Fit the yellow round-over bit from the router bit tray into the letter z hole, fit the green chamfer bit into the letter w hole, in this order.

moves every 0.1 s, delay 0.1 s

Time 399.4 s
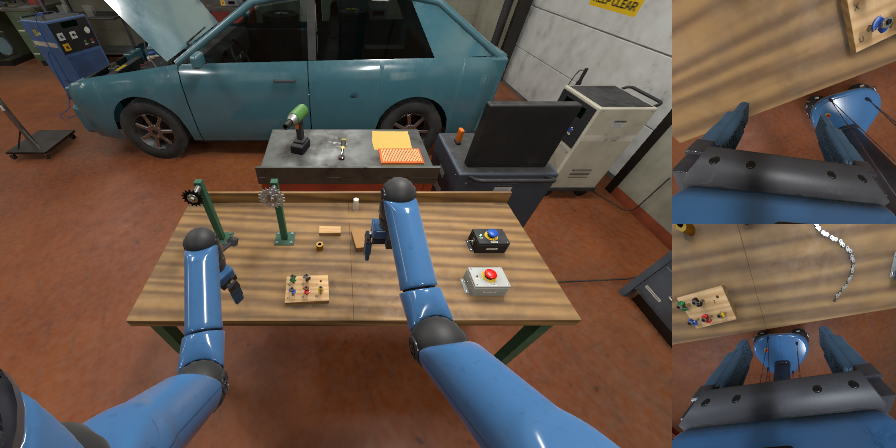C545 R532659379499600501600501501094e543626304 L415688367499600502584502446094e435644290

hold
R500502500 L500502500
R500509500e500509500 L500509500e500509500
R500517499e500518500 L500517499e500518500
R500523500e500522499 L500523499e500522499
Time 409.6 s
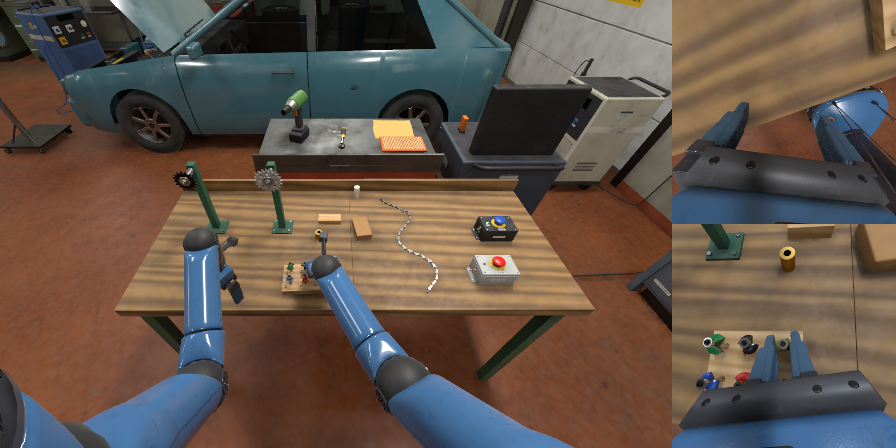C545 R483692396486576563597499523021e527635289 L415688367499600502584502446094e435644290

hold
hold
hold
hold
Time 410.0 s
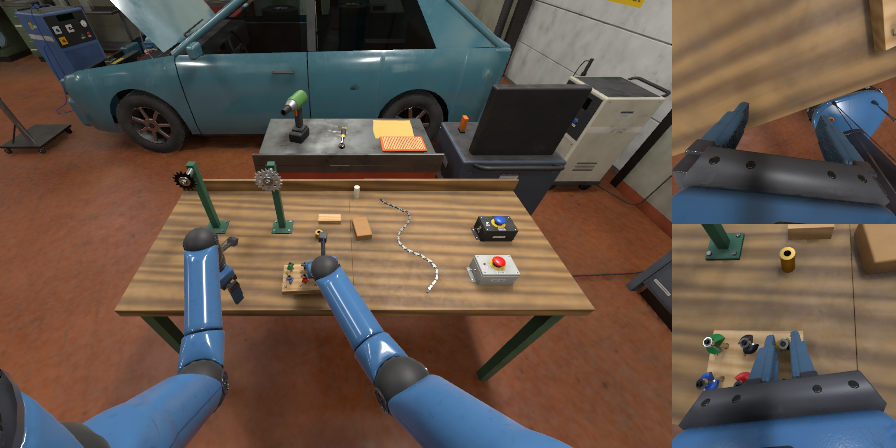C545 R483692396487576563597498523024e527635289 L415688367499600502584502446094e435644290

hold
hold
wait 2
R500494500
R500488500
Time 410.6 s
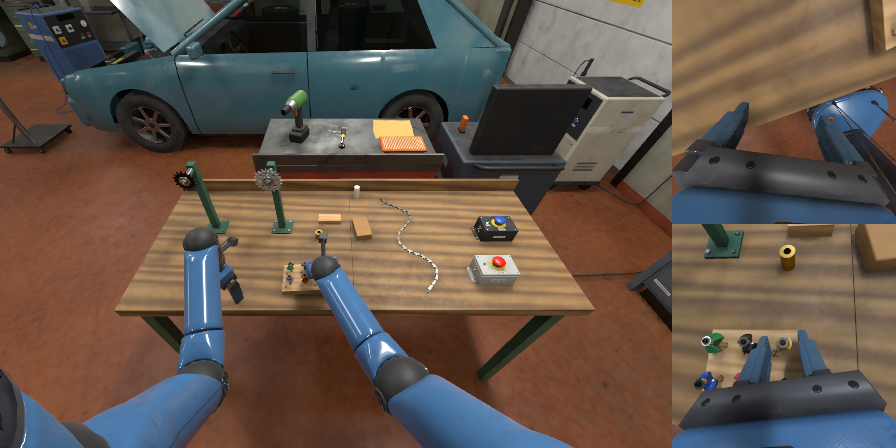C545 R483693396487577563597498523039e527635289 L415688367499600502584502446094e435644290

R500482500
R499477500
R491473500500500501500
R481474499
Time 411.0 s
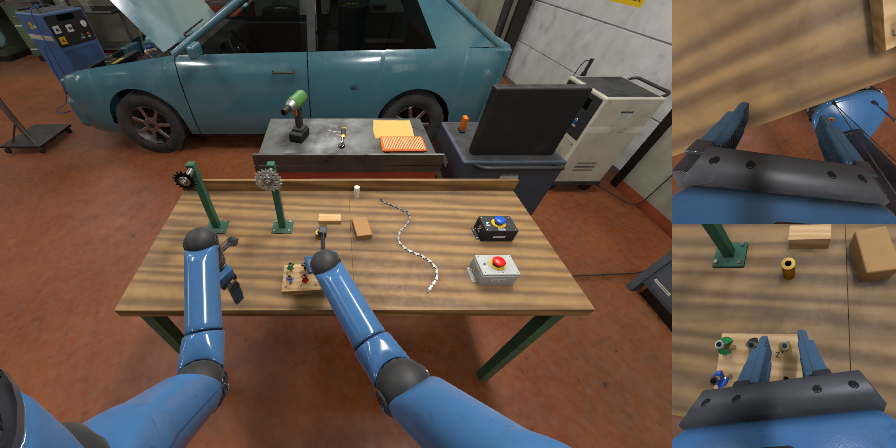C545 R483685396487577563597498523039e527635288 L415688367499600502584502446094e435644290

R470485499
R462497498500500501500
R463502498
R470502498
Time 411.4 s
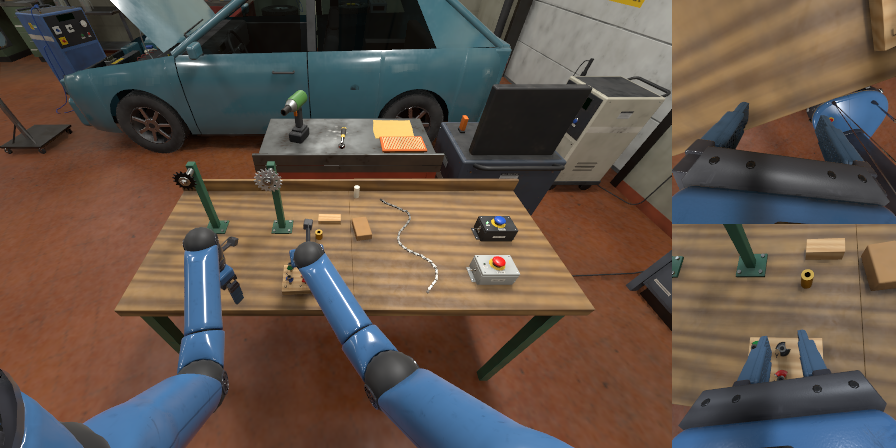C545 R471678395486576563597499523039e521631290 L415688367499600502584502446094e435644290

R478501498
R485500498500499501500
R492500499
R496500500
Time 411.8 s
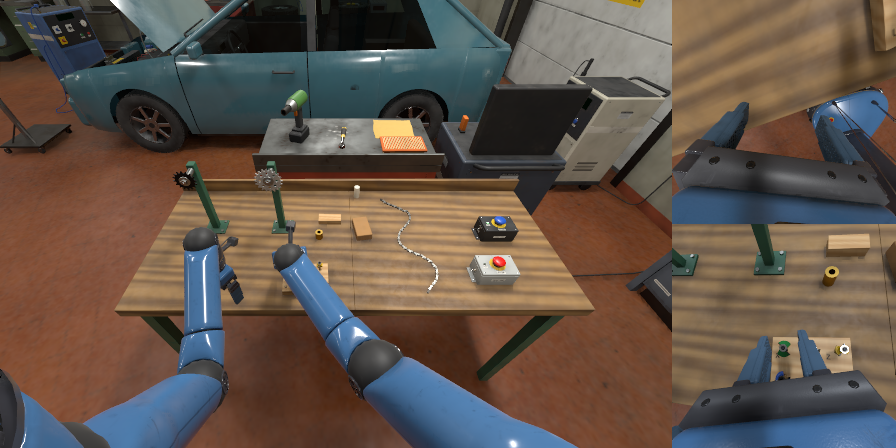C545 R460679395485576563597500524039e515626293 L415688367499600502584502446094e435644290

hold
hold
hold
R501503500
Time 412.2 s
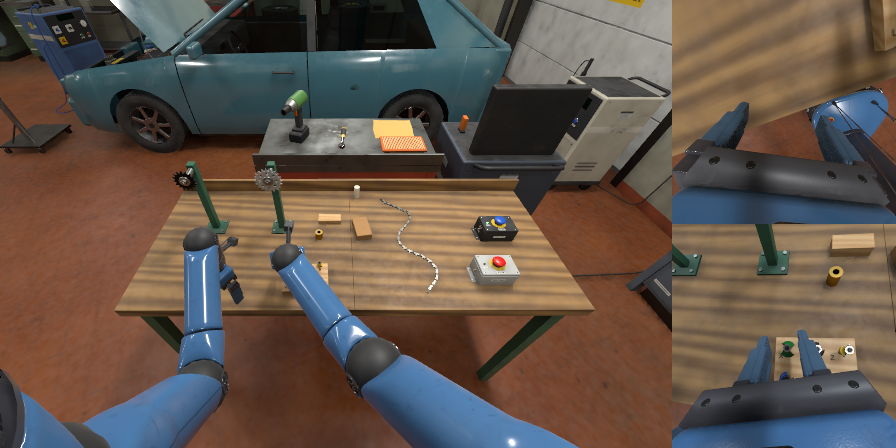C545 R459679395484576563597500524039e514625293 L415688367499600502584502446094e435644290

R501507500
R500512500
R500516500
R500518500
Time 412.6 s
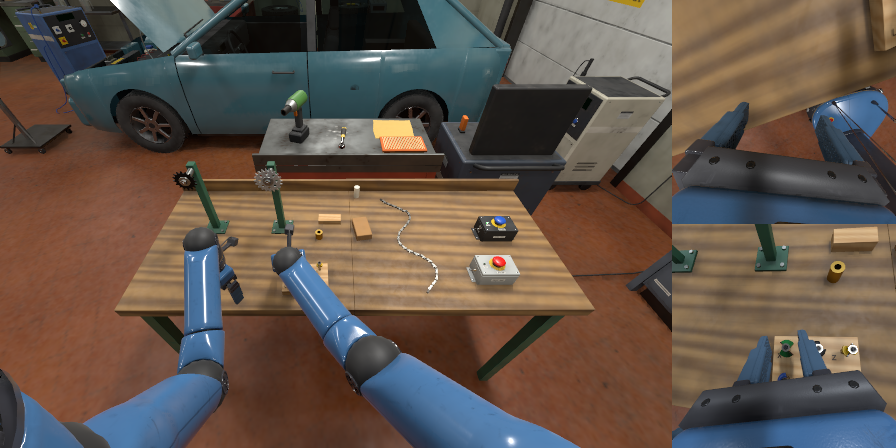C545 R459684395485576563597500524039e514624294 L415688367499600502584502446094e435644290

R500517500
R500514500
R500510499
R500505500
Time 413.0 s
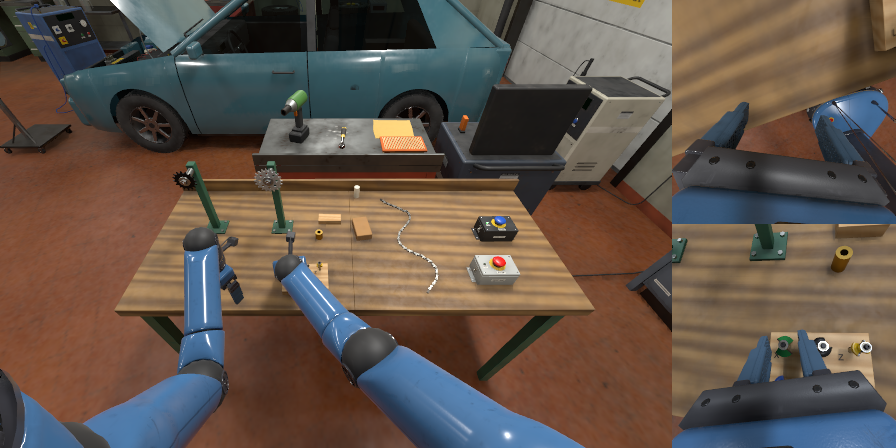C545 R459691395485576563597500524039e512621296 L415688367499600502584502446094e435644290

R500503500
hold
R500501499
hold
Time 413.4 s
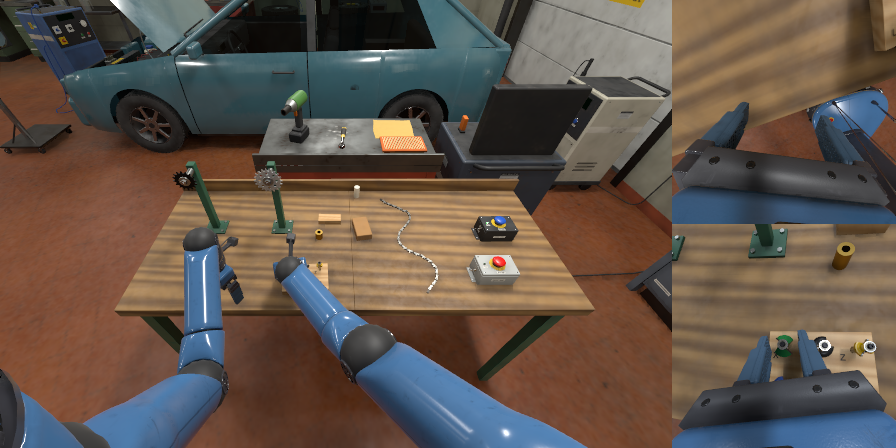C545 R459692395484576563597500524039e512620297 L415688367499600502584502446094e435644290

hold
R500499500500500500461
hold
hold
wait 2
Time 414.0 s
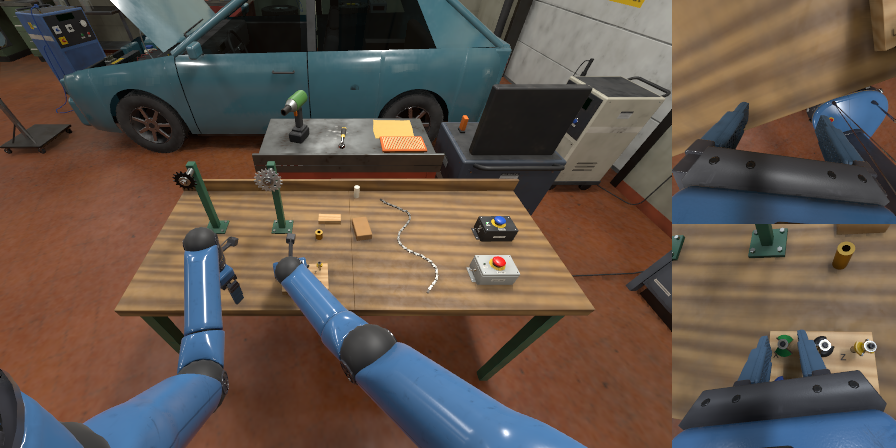C545 R459692395485576563597500524031e512620297 L415688367499600502584502446094e435644290

hold
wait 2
R500499500
R500498500500500501500
R500495500
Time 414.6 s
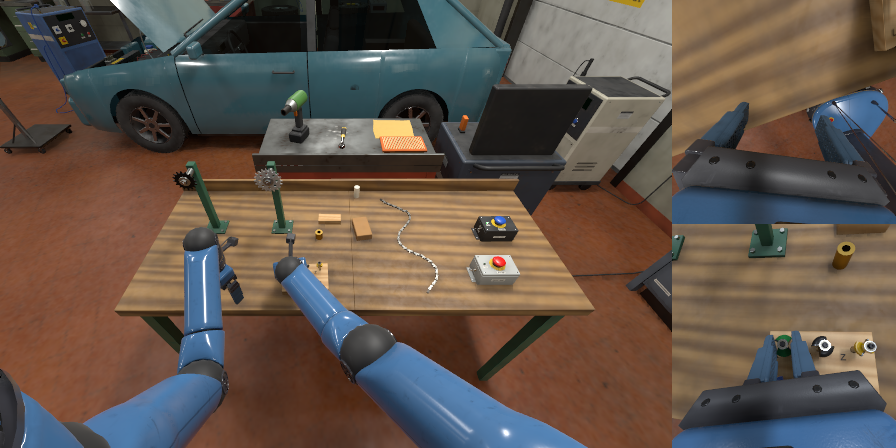C545 R459692395484576563597500524023e512620297 L415688367499600502584502446094e435644290

R501492500
R501488500
R501483500
R502478499
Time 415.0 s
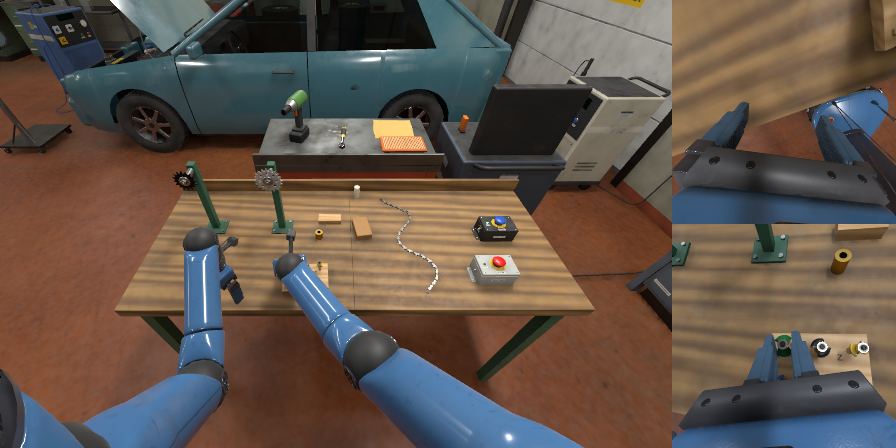C545 R459688395484576563597501524023e513623295 L415688367500600502584502446094e435644290

R506476497500501500500
R517480492
R528487487500502500500
R534494484
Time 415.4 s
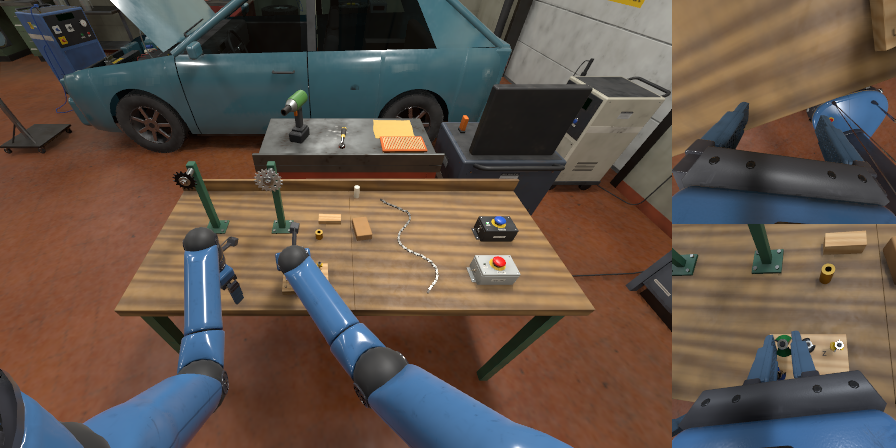C545 R465679392484576563597501523023e518629290 L415688367500600502584502446094e435644290

R535499484500502500500
R533503485500503500500
R528507487
R520513491500502499500
